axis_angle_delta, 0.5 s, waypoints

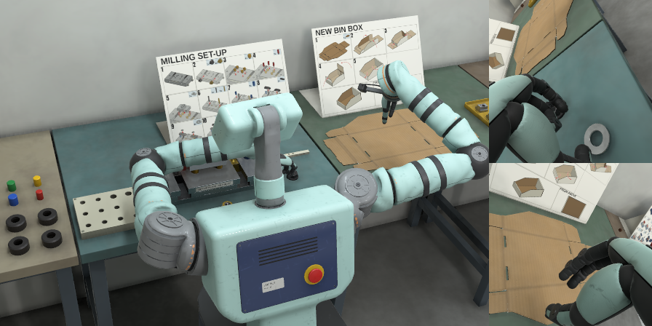R 417 -496 203, 0 0 -100, 69 -72 0, 28, tips 13 19 105, 20 59 105, 6 60 105. L 414 -179 41, 0 0 -100, -34 94 0, 28, tips 13 -11 90, 13 -67 92, 5 -36 62. Base. Camera -815 448 1135, 74 -31 -60, -35 -93 4

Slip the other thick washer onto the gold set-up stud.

right position: 0.0 0.0 0.0; gripper: 2.8; thumb: 0.0 0.0 0.0; index: 0.0 0.0 0.0; middle: 0.0 0.0 0.0
left position: 0.0 0.0 -4.4; rotation: 0.17 0.15 -0.97 0.4; gripper: 2.8; thumb: 0.0 0.0 0.0; index: 0.0 0.0 0.0; middle: 0.0 0.0 0.0
base: 0.0 0.0 0.0
